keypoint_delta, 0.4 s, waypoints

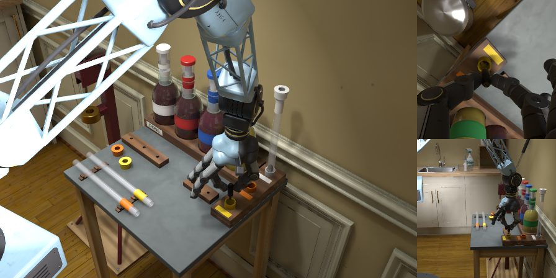R 71 821 813, -3 100 1, -100 -3 -2, 11, tips 0 -19 176, 30 95 176, 0 16 177, -30 103 173. Camera 935, 1 63 77, 100 -1 0

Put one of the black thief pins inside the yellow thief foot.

R500505499489500499512501499t500506498i500499500m500492497r500505497
